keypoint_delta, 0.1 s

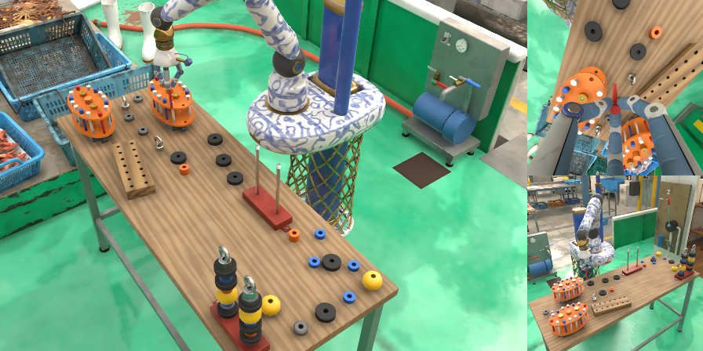R -322 1074 1672, -1 100 -1, -84 -1 -54, 9, tips 0 -12 145, 11 6 146, -11 7 146. Base. Camera 1326, 1 67 74, 100 -1 0

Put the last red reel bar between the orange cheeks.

R523484537514500507490501495t500523485i469482474m531482473 B500500500
